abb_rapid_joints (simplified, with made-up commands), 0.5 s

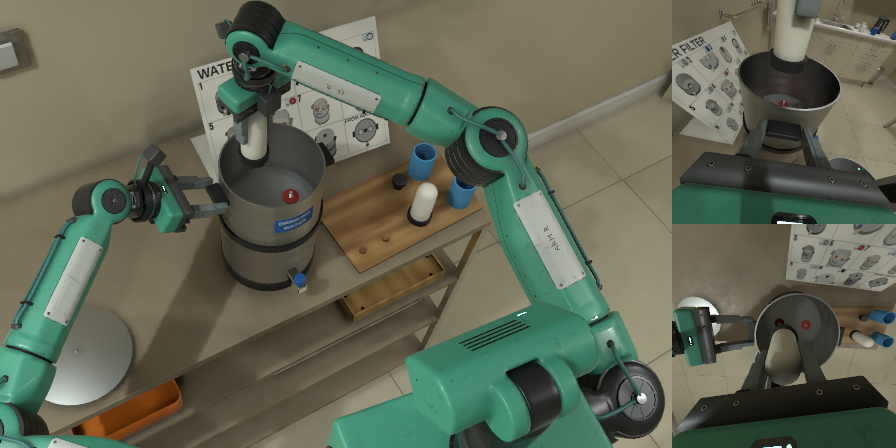R joints 113 -6 -93 46 -70 102 -150, 671 93 402, 0 0 -100, 39 -92 0, 43. L joints 73 54 -66 95 127 -56 127, 647 176 275, 14 -87 -47, -99 -16 0, 50. Torso joints 638. Base. Camera -99 349 1374, 48 -27 -84, -36 -93 10
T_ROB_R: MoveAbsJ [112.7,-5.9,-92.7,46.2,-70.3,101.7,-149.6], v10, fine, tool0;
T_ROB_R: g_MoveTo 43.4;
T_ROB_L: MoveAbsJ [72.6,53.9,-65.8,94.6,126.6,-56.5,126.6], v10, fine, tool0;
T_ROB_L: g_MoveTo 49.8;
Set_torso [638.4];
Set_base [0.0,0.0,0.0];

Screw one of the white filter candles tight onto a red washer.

T_ROB_R: MoveAbsJ [106.8,-5.4,-95.2,52.6,-73.2,94.6,-151.2], v200, fine, tool0;
T_ROB_R: g_MoveTo 33.3;
T_ROB_L: MoveAbsJ [72.5,54.0,-65.8,94.6,126.7,-56.6,126.6], v10, fine, tool0;
T_ROB_L: g_MoveTo 39.7;
